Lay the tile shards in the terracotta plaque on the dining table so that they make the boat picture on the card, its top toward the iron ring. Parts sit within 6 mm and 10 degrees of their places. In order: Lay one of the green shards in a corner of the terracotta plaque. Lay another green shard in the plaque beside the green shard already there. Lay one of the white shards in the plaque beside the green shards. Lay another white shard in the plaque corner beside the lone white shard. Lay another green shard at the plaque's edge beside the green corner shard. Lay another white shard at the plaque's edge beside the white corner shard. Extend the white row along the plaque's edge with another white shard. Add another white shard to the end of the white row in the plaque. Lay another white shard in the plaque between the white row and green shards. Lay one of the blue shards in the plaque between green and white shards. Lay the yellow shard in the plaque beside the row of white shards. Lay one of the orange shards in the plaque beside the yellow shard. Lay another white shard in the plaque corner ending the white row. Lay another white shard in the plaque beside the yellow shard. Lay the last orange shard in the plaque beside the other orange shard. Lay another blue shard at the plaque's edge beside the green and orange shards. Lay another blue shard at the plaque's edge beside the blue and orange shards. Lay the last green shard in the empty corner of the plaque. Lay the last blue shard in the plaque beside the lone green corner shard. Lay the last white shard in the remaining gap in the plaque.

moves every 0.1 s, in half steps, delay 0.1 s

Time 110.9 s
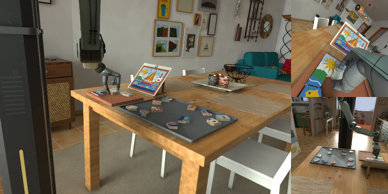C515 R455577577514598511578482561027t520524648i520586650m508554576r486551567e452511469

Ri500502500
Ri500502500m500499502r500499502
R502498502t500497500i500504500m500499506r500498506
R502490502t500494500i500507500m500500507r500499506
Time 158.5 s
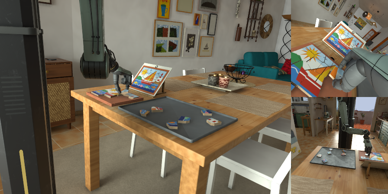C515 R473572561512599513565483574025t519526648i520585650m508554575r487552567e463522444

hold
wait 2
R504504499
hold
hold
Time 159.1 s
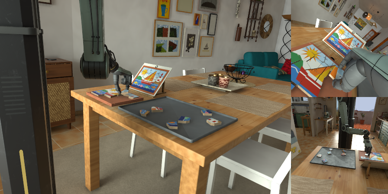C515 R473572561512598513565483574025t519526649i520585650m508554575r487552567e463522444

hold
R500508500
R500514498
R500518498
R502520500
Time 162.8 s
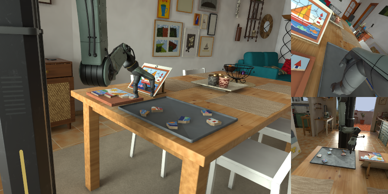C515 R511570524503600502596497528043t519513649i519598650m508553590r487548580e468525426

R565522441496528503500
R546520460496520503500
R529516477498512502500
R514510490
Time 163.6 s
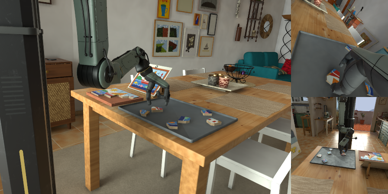C515 R524574511499600500600501509043t519513649i519598650m508553590r487548580e468525424

R500514502
R500524502500502498500
R500528500
R502526502t500502500i500499500
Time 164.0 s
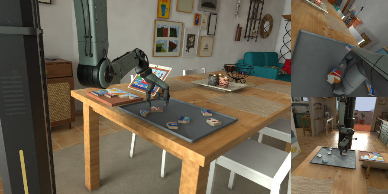C515 R523577511500600500600500508043t519513649i519598650m508553590r487548580e468525424

R502520500t500504500i500497500m500500499r500500499
R502512502t500502500i500499500m499500500r499500500
R502508502t500503500i500497500r500500499
Rt500499500i500501500r500500501
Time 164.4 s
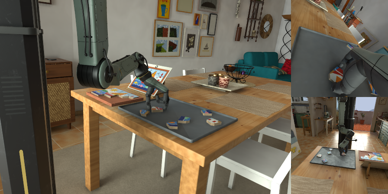C515 R523580511500600500600500508039t519516649i519596650m508553589r487548579e468525423

hold
Rt500503500i500497500
Rt500507500i500493500m501500500
Rt500510500i500490500
Rt500503500i500497500r500500499
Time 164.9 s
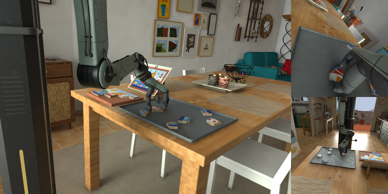C515 R523580511500600500600500508033t519520649i519592650m508552589r487548580e468525424

Rt501506499i501494499m500500497r500500497
Rt501510498i501490498m500499496r500500496
hold
Rt500512498i501489498m500500496r500500496
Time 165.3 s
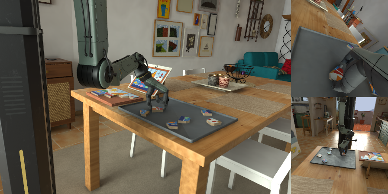C515 R523580511500600500600500508031t519521648i519591650m508552586r487548577e468525424

Rm500500496
Rm500500496r500500497
Rt501511499m500500496r500501497
R502498500
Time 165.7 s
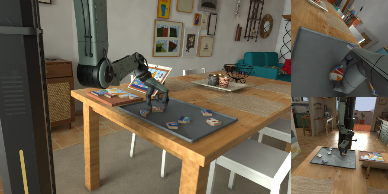C515 R523580511500600500600500508031t519521648i519591650m508552581r487549573e468525424

R502488500500498500500m500500496r500501497
R499478504500492500500
R491472510498482502500m500501497r500501497
R486472512498470502500
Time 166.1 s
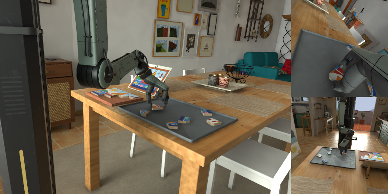C515 R522575512500600500599500515031t519521649i519591650m508552577r487550570e468525423

R478478516500458502500
R473486521500448502500m500501499r500502499
R469492523498440502500
R468496526499436504500
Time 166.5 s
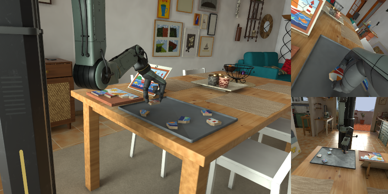C515 R517571515499600499589501546032t519521649i519591650m508554576r487551568e467525419

R466500526499436504500
R466498526500436502500
R465498524500434502500
R465500524499434504500
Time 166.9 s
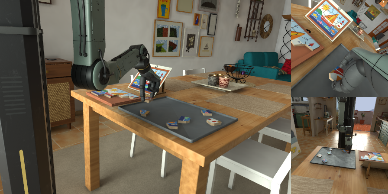C515 R508570521499600497551503586032t519521649i519591650m508554576r487552568e466525418

R466502526497436505500
R466502526496436503500
R466502528498434502500
R466502526498434502500
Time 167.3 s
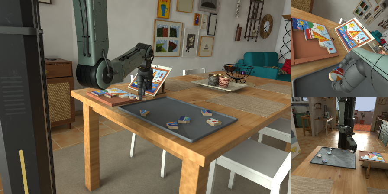C515 R501569526500600494510506599032t519521649i519591650m508554576r487552568e468525422

R466502526498436502500
R466502526496436501500
R463504524496434501500
R463504524496434501500
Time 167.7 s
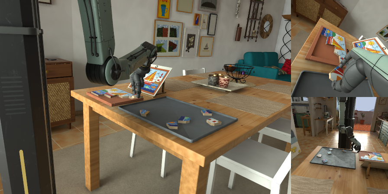C515 R493569532504600493461508592032t519521649i519591650m508554576r487552568e473524432

R466504526496436501500
R464504526496436501500
R463504524498434500500
R465504524498434500500
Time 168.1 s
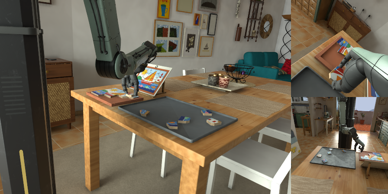C515 R485569537508600494421510561032t519521649i519591650m508554576r487552568e478521446

R465506524498436498500
R465506524498436498500
R465506524500436498500
R466506526500436498500t500512498
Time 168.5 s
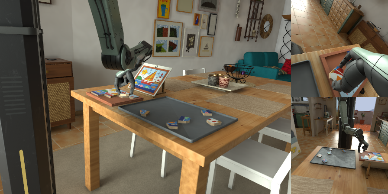C515 R477570542512599498402512515032t519521649i519591650m508554576r487552568e479515461

R465506524500436498500
R465506524500436498500
R465508524500436498500
R469508523502440500500
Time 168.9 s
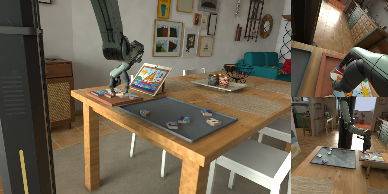C515 R468571548513599505409514460032t519521649i519591650m508554576r487552568e476505479

R475506518502450500500
R482506513500464498500
R489504510500476500500
R495504507500486500500
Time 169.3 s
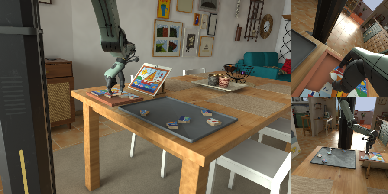C515 R463572551511599509425515435032t519521649i519591650m508554576r487552568e472499486

hold
hold
hold
hold
hold
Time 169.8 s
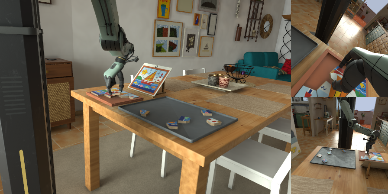C515 R463572552511599510427515433032t519521649i519591650m508554576r487552568e472499487

R503502506
hold
hold
R502504502
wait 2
R504510501502502500500
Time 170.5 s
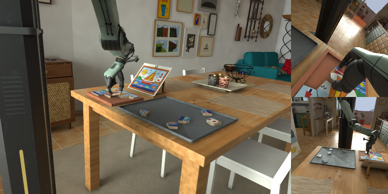C515 R463572552511599510427515434032t519521649i519591650m508554576r487552568e472499487

R506516501
R504520501
R502520502
R502518502
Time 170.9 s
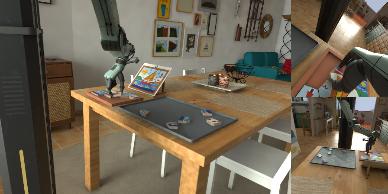C515 R464575552512599510426516434032t519521649i519591650m508554576r487552568e472499487

R501514504500500502500
R501510506
R501506508
hold
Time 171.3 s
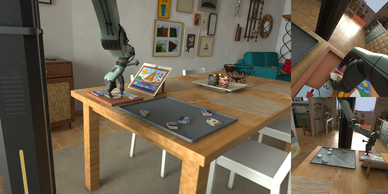C515 R464577552511599511426515435032t519521649i519591650m508554576r487552568e472498488

R500504502
R500504502
hold
Rt500509499i501492499
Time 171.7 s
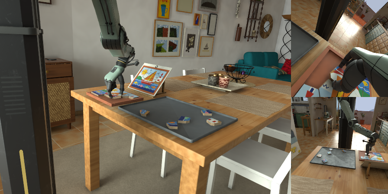C515 R463577553511599510426515434032t519521649i519591650m508554576r487552568e472497488

Rt500503500i500497500
Rt500499500i500501500
hold
Rt500499500i500501500
Rt500499500i500501500
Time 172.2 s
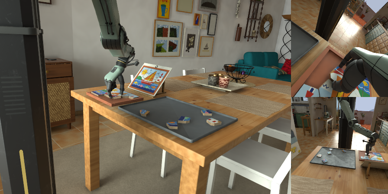C515 R463577553511599510426515434034t519520649i519593650m508554576r487552568e472497488

Rt500497500i500503500m500499506r500498505
Ri500502500m500498509r500499506
Rt501498500m500499510r500499506
Rm500500507r500499506
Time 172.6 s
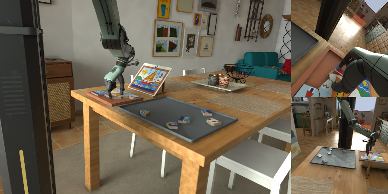C515 R463577553511599510426515434036t519518649i519594650m508553581r487551572e472497488

Rt500499500i500501500m500500505r500498505
R502496502t500497500i500503500r500498505
R506488501500502500500
R525480494500512500500m500500501
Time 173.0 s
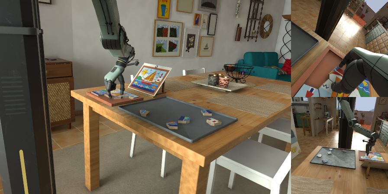C515 R463577553511599511426515434038t519517649i519595650m508552588r487549578e472498488

R547476488498524502500
R572478480498538502500
R593484473498548502500
R610490466497558505500
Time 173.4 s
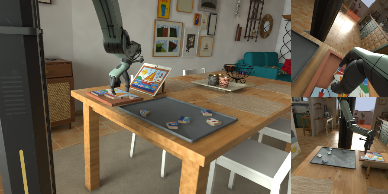C515 R475571549512599507413514453041t519515649i519597650m508552589r487548580e480504479

R621494462497564505500
R625498461499564504500
R625498461501564504500
R623500461501566504500
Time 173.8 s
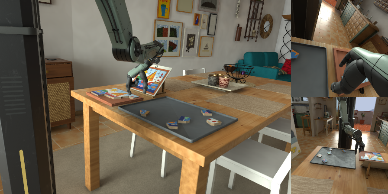C515 R502568539510600501400510499041t519515649i519597650m508552589r487548580e492509467

R623502461501566504500
R623504461500564502500
R625504461500564502500
R625506459500564502500
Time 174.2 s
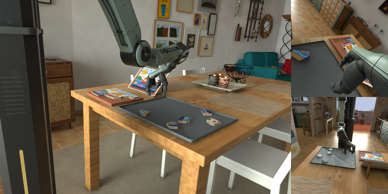C515 R525568531506600498410507542041t519515649i519597650m508552589r487548580e500511459

R625508459502564502500
R623510461502566502500
R623512461502566502500
R625516461504564499500
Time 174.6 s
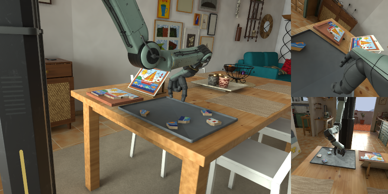C515 R552568521501600497441503581041t519515649i519597650m508552589r487548580e508511450

R623520461504562499500
R606520466504554497500
R587520474502544498500
R560518484502532498500
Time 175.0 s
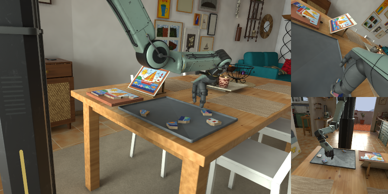C515 R578571512499600500485500599041t519515649i519597650m508552589r487548580e515509444

R537514492501520496500
R518510499499508496500
R507508503
R503506504
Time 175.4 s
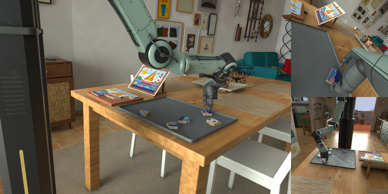C515 R587573509500600501502499600041t519515649i519597650m508552589r487548580e517509443

hold
R503506504
R503516504
R503526504
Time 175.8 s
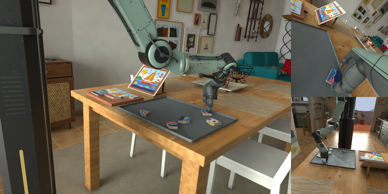C515 R586574509500600500502500600041t519515649i519597650m508552589r487548580e516509443

R503530504
R505526503t500501500i500499500
R504520501
R504516501
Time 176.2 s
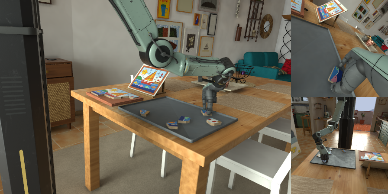C515 R586579510500600500501500600040t519515649i519597650m508552589r487548580e517508443

hold
hold
Rt500502500i500498500
Rt500505500i500495500
Rt500508500i500492500
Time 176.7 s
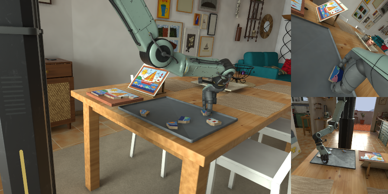C515 R586580510500600500501500600037t519517649i519595650m508552589r487548580e517508443

Rt500510500i500495500
Rt500504500i500495500
Rt500501500i501496500
Rt501504499i502492499m500500497r500500497
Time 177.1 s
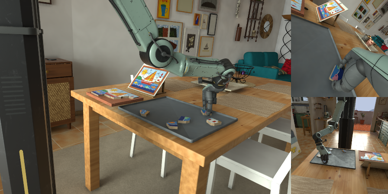C515 R586580510500600500501500600031t519521649i519592650m508552589r487548580e517508443

Rt501509498i502489498m500499496r500500496
Rt501510498
Rt501512499i501489499m500500496r500500496
Rt501512499m500500496
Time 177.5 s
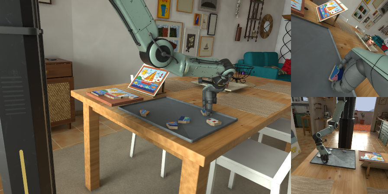C515 R586580510500600500501500600030t520521648i520589650m508551585r487548575e517508443

Rm500500496r500500497
Rm500500496r500501497
hold
Rm500500496r500501497
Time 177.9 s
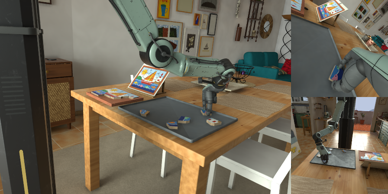C515 R586580510500600500501500600030t520521649i520589650m508552580r487549571e517508443

R504508501
Rm500501498r500501497
hold
Rm500502499r500501498
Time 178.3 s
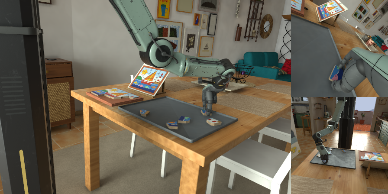C515 R587580510500600500501500600031t520521649i520589650m508553577r487551568e517508443

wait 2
R504500501
R504492501
R504486501
R502486502
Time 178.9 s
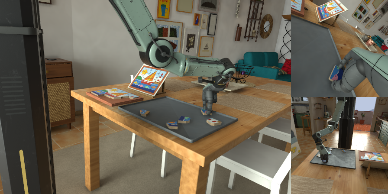C515 R587579510500600500501500600031t520521649i520590650m508554576r487551567e517508443

R502494502
hold
hold
R505504503
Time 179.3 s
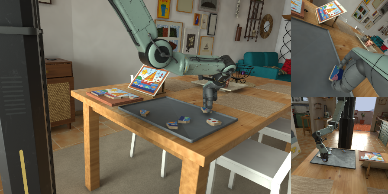C515 R586576509501600500501500600031t520521649i520590650m508554576r487551567e517509443

R504494501e487498494
R504478501e487482494
R504464501e485470494
R502464502e485470492
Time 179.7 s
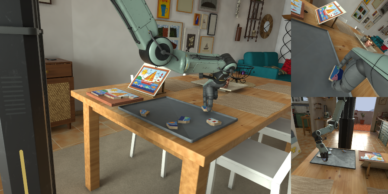C515 R587573509500600500501500600031t520521649i520590650m508554576r487551567e517505443

R502472502e485478492
R502488502e485494492
Re485508492
hold
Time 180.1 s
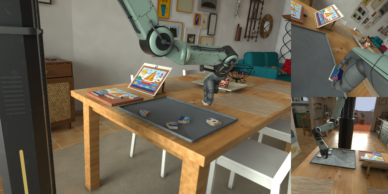C515 R586566509500600500501500600031t520521649i520590650m508554576r487551567e517498443

hold
hold
R495502505500504500500
R483502509498510500500
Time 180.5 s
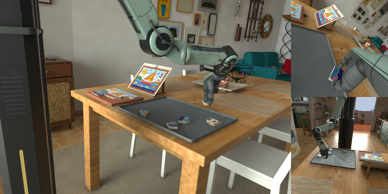C515 R586566510500600500503500600031t520521649i520590650m508554576r487551567e516499443

R462502514498518500500
R442502518498528500500
R425502523498538500500
R417500526498542500500t502511498i500489498r500501500
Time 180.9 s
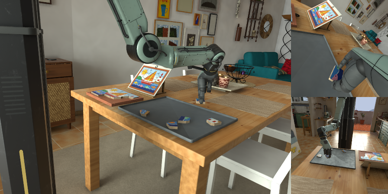C515 R576566513500600499519501598031t520521649i520590650m508554576r487551567e506504441

R415502528498542502500
R417502528498542502500
R421502525496542503500
R421504525496540503500
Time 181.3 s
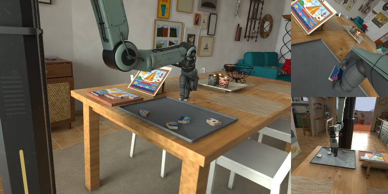C515 R556565518499600497550503587031t521521649i519589650m508554576r487552567e487511436

R421504525498538502500
R423504525498538502500
R423504525498540502500
R423504525498540502500
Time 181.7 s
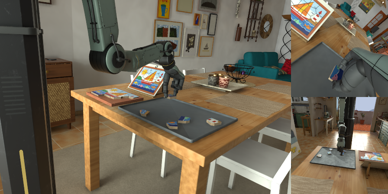C515 R536565524496600496576505565031t521521649i519589650m508554576r487552567e475514432

R421506525499540504500
R417506528499542504500t500511498
R413506528499544504500
R410508529499546504500
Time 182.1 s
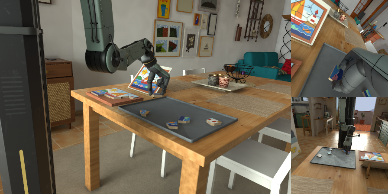C515 R520565529494600497591507541031t521521648i519589650m508554576r487552567e472514434

R406510530499548504500
R400510531499550506500
R396510533499552506500
R390510534499554506500t499511499i502489498
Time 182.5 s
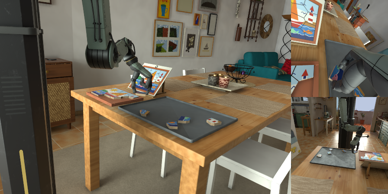C515 R495567537491600501600509499031t521521648i519589650m508554576r487552567e468511447

R388512535499554506500
R390512532499554506500
R392514532499554506500
R394514532499554508500
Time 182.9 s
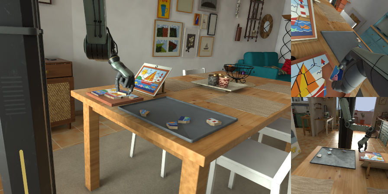C515 R470569544490599506590511459032t519520649i520589650m508554576r487552567e460503465

R398514531501550508500
R410512529501544506500
R427510522501536506500
R452508516501526506500
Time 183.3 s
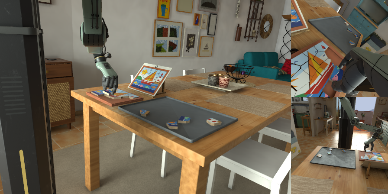C515 R450571550491599511571514431032t519520649i520589650m508554576r487552567e452492481

R473506508499514504500
R491504506499506504500
hold
hold
